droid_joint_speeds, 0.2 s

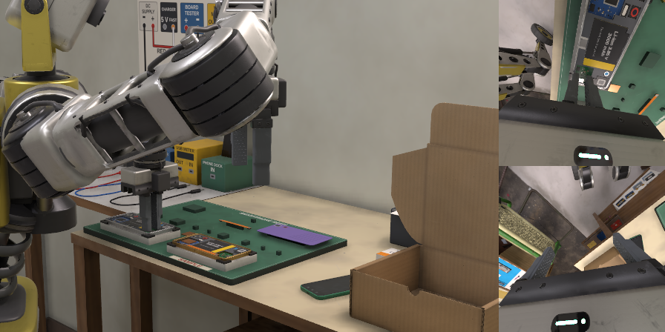R joints 124 55 -89 125 -57 101 -106, 300 -190 288, 0 0 -100, 0 100 0, 110. L joints 107 109 -121 135 75 -84 -30, 237 390 47, 0 0 -100, 85 53 0, 13. Torso joints 372. Base. Camera 50 -1222 521, 23 95 -21, 97 -23 0

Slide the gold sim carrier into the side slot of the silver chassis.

[0.00, 0.00, 0.00, 0.00, 0.00, 0.00, 0.00, 0.00, 0.02, 0.02, 0.08, 0.02, 0.06, -0.08, 0.02, 0.88, 0.000, 0.000, 0.000, 0.00]
